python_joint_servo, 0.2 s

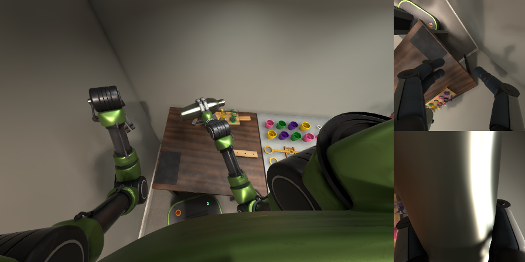R joints -6 -12 125 0 -63 0, 591 -166 290, 99 11 0, 0 0 100, 35, tips 0 -36 143, 12 16 143, -12 17 143. L joints -8 19 124 -22 -106 -160, 536 199 322, 0 0 -100, 90 43 1, 56, tips 0 37 146, 12 -35 146, -12 -35 146. Torso joints 716. Base. Head -15 60. Camera 98 -19 885, 48 -13 -87, -27 -96 0
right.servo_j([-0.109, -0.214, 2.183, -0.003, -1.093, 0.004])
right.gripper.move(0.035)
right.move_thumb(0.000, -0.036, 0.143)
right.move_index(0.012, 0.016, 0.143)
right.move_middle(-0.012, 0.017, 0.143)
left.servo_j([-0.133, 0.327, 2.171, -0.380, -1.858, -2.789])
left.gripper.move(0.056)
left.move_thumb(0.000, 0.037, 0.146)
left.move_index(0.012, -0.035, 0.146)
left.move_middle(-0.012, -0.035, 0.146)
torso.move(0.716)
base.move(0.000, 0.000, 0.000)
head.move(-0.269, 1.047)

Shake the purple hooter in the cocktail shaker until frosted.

right.servo_j([0.004, -0.207, 2.185, 0.016, -1.111, -0.012])
right.gripper.move(0.020)
right.move_thumb(0.000, 0.000, 0.132)
right.move_index(0.012, -0.009, 0.132)
right.move_middle(-0.012, -0.011, 0.130)
left.servo_j([-0.138, 0.327, 2.171, -0.384, -1.860, -2.787])
left.move_thumb(0.000, 0.037, 0.145)
left.move_index(0.012, -0.036, 0.146)
left.move_middle(-0.012, -0.036, 0.146)
